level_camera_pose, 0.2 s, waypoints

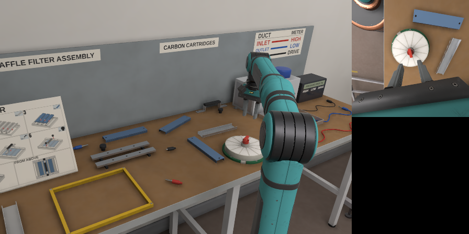R 334 557 1200, 0 100 0, -81 0 58, 36. Base. Camera 743, 2 44 90, 100 -4 0
R584639550500600500419500558036 B500500500

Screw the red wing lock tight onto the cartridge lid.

done
